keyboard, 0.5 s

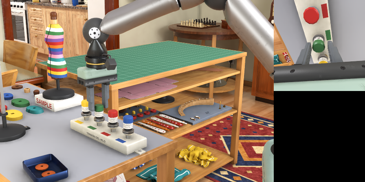R -118 370 1089, 0 100 0, -80 0 -61, 37. Base. Camera 465, 0 29 96, 100 0 0

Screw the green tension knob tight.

> q59
